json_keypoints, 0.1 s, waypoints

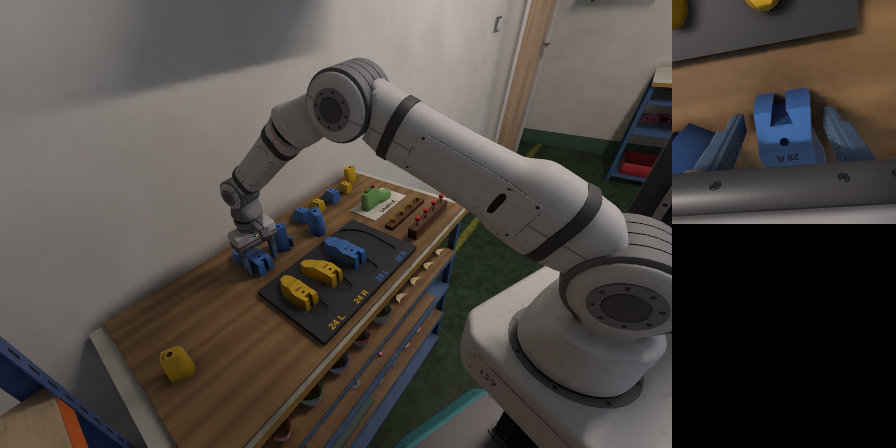R 392 -577 38, 0 0 -100, 96 27 0, 72. Base. Camera 462 78 589, -34 -74 -58, -88 47 -8
{"arm": {"points": [391.3, -577.0, 157.7, 347.8, -589.9, 37.5, 435.8, -564.9, 37.8]}, "base": [0.0, 0.0, 0.000]}

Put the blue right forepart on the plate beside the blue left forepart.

{"arm": {"points": [391.8, -578.0, 157.8, 365.1, -584.9, 37.8, 418.5, -569.8, 37.9]}, "base": [-0.5, 0.0, 0.000]}
